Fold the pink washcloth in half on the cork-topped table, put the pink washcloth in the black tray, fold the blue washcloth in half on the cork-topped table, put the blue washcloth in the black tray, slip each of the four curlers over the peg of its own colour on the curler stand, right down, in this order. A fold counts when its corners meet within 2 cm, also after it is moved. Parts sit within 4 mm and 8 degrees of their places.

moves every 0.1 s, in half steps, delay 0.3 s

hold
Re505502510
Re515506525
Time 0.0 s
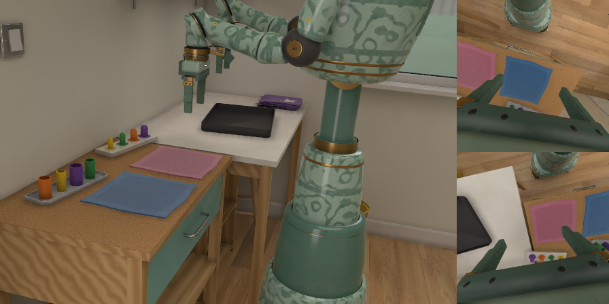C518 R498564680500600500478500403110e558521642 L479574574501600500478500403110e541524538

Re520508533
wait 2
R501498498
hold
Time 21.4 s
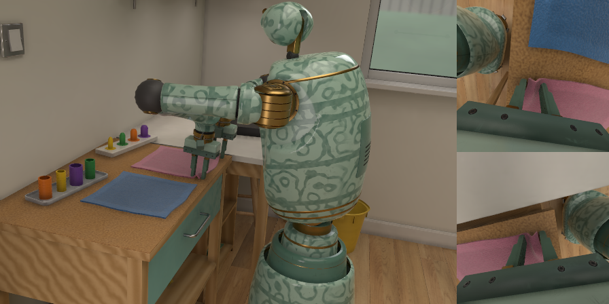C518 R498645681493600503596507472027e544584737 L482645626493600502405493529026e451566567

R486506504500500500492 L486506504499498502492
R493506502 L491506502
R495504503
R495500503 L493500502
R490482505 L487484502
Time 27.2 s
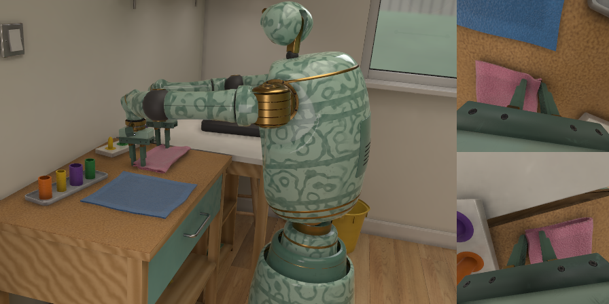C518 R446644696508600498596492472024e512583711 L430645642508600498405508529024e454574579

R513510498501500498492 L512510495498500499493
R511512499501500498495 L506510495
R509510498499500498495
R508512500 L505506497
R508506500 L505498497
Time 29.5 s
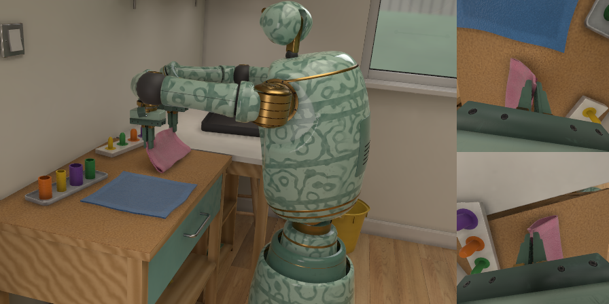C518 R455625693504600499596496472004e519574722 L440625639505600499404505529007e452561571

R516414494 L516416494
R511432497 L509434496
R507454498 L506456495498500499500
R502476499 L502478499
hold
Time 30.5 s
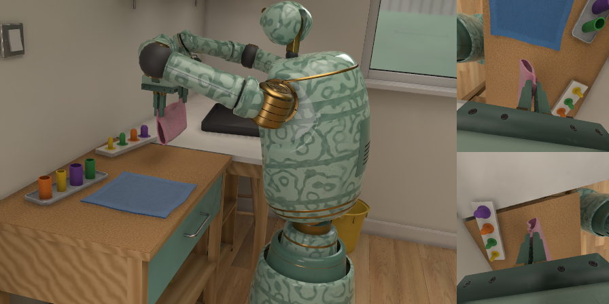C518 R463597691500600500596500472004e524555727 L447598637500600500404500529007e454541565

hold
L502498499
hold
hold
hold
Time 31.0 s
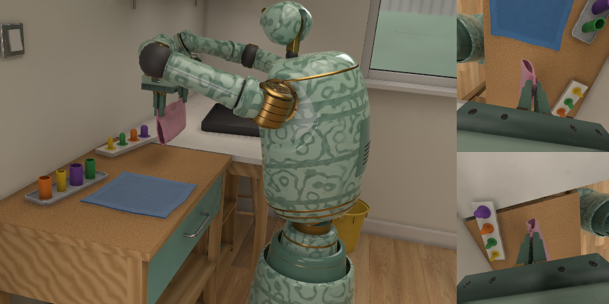C518 R463597691500600500596500472004e525555727 L447598637500600500404500529007e454541565

hold
hold
hold
hold
hold
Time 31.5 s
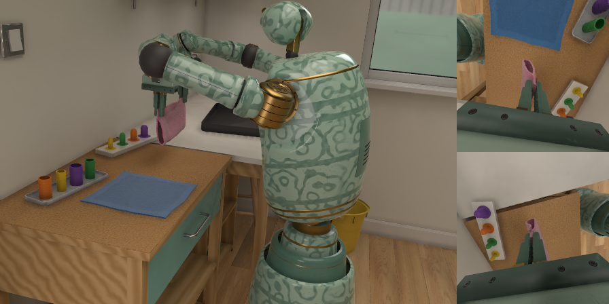C518 R463597691500600500596500472004e525555727 L447598637500600500404500529007e454541565

hold
hold
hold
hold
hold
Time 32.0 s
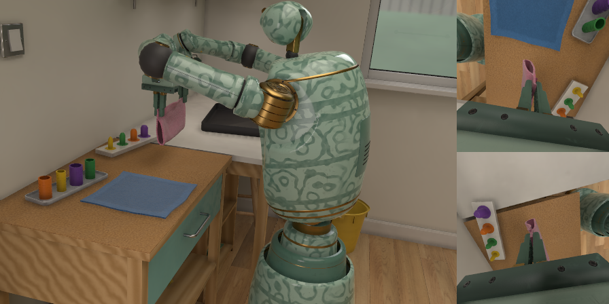C518 R463597691500600500596500472004e525555727 L447598637500600500404500529007e454541565

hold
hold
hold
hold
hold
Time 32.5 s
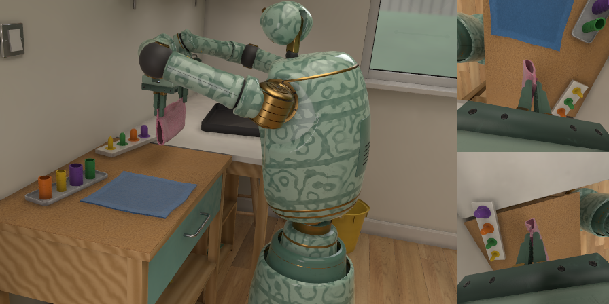C518 R463597691500600500596500472004e525555727 L447598637500600500404500529007e454541565

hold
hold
B499497500
B497491500
B495482500
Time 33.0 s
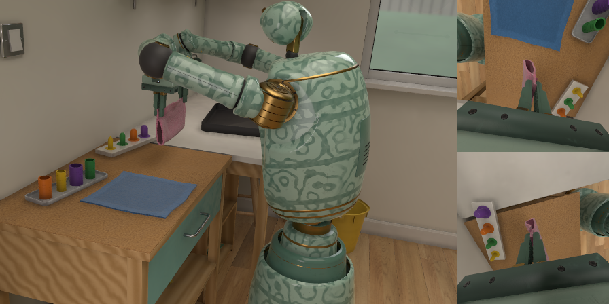C518 R463597691500600500596500472004e525555727 L447598637500600500404500529007e454541565

B493473499
B491466499
B489460499
B487454499
B486450499
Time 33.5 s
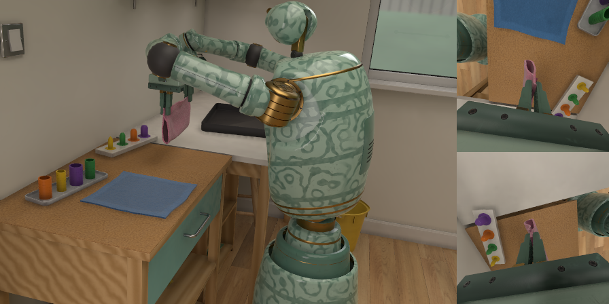C518 R469597699500600500596500472004e529555733 L453598644500600501404500529007e459541571

B485448498
B485447498
B485447499
B486448499
B486451499
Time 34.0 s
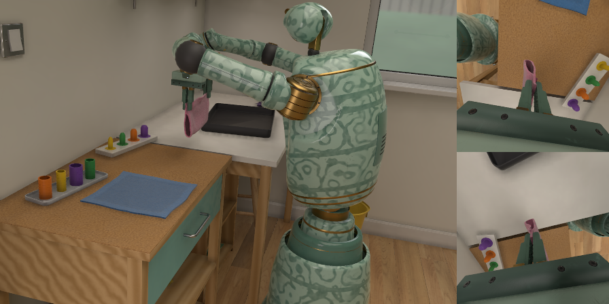C518 R484597718500600500596500471004e546555754 L468598664500600500404500529007e475541592

B488456499
B489461499
B491468499
B493475499
B496484499
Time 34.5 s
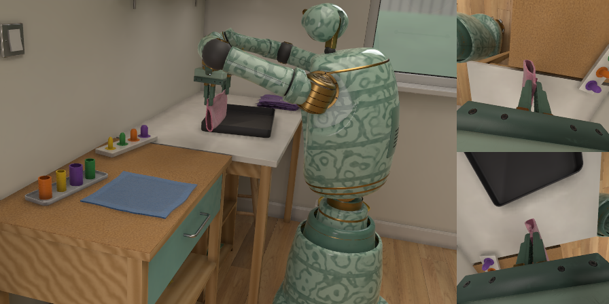C518 R504597743500600500596500471004e564555776 L488598688500600500405500530007e492541615

B498492500
B500494500
B502487500
B504475499
B506463499
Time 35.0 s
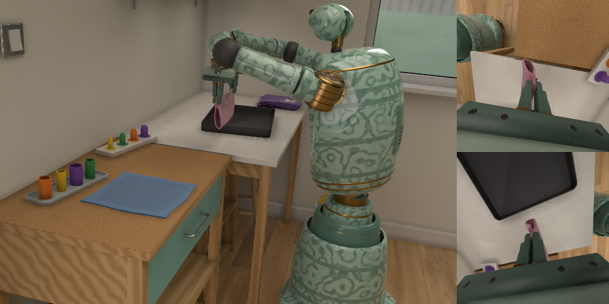C518 R510597751500600500596500470004e572555786 L494598697500600500405500530007e500541625

B507452499
B508445499
B509440499
B510437499
R502500501 B510437498
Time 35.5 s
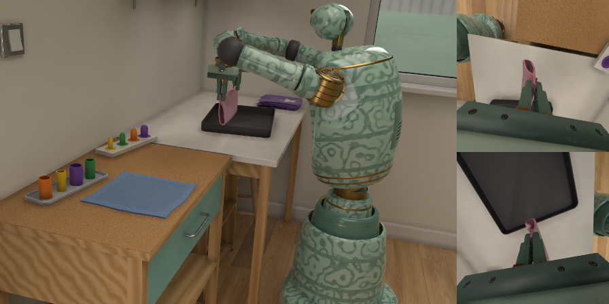C518 R515597769500600500595500470004e577555801 L499598715500600501405500530007e504541640

B509440498
B508444499
B508451499
B507460499
B504472499
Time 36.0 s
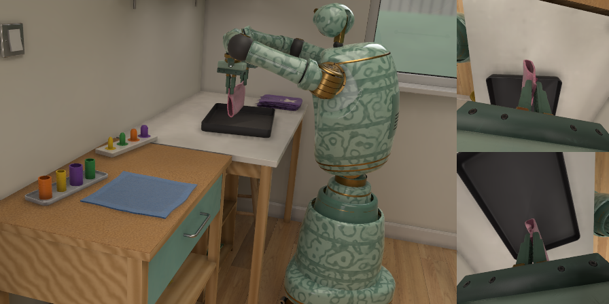C518 R524597800500600500595500470004e586555834 L507598746500600500405500531007e512541673

B502484499
hold
hold
hold
hold
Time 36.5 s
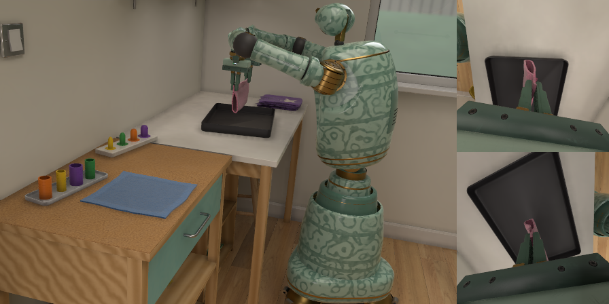C518 R529597819500600500595500469004e592555853 L512598765500600500405500531007e517541693

hold
hold
hold
hold
hold
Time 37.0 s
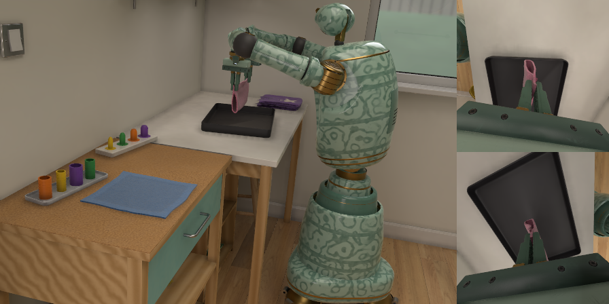C518 R529597819500600500595500469004e592555853 L512598765500600500405500531007e517541693

R503506518500494500500 L514504517500494500500
R507512542500488500500 L527510535500488500500
R510520565500484500500 L541518554500484500500
R509528576499480502500 L546526564499480502500
R503542568501482504500 L539540557499480502500
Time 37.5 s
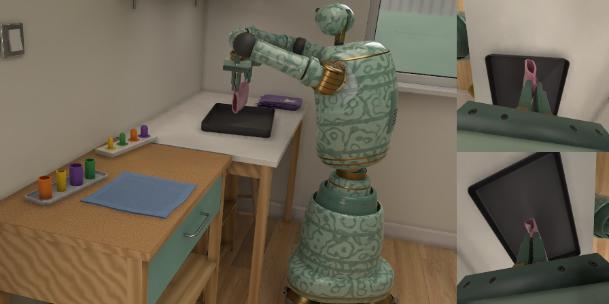C518 R529598821500600500596500472004e592555854 L514599767500600501404500528007e517541694

R497558553503486505500 L524554545501484504500
R487566530503492505500 L503564526502492507500
R480568513502496507500 L486568513502498507500
R469564506503498511500 L471568506502500509500
R461560505503500511500 L461562505503500511500
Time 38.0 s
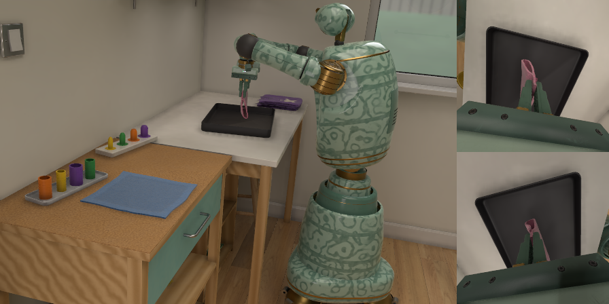C518 R529610838498600499599502486004e599565859 L522609781498600500401498513007e520544709

R453554505502500513500 L452554507503500511500
R446548505504500516500 L446548507503500511500
R446542507504500514500 L446544507502500513500
R448540506502500513500 L448542506502500513500
R453538505502500513500 L453542505503500511500
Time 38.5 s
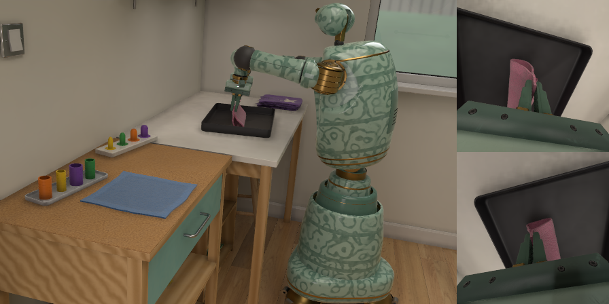C518 R519627840489599501599511487004e596578856 L512626783489599501401489513007e519555712

R457538506503500511500 L457540506504500509500
R463532504502500509500 L463534504502500509500
R470522502502500509522 L472526502500500506519
R483510501 L483512501501500504500
R492500500501500502528 L492498500501500502523
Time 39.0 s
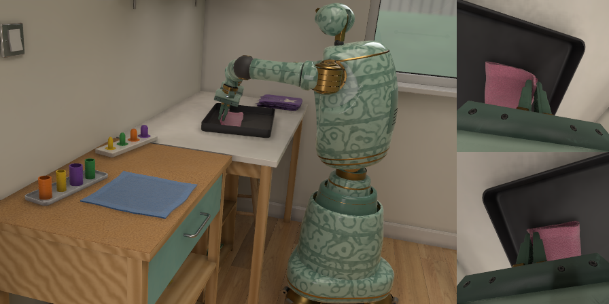C518 R506638842481598502597520487004e590585849 L499638785480598503403480512007e520564714

R494488498 L496488501
R494480498499500502506 L496482501500500500506
R496468499 L496470501
R496456501 L496456499
R498444499 L499444498e499460498
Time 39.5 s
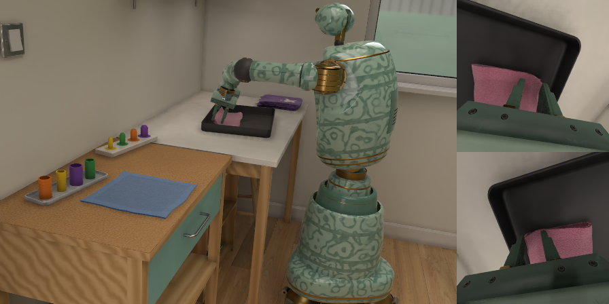C518 R503639842478597503597522488038e587586846 L496639785478597503403478512038e520567715

R501440498 L501438498e499458496
R504444499 L502444499
R504458499 L504458499
R502476499 L504478499
L502492501
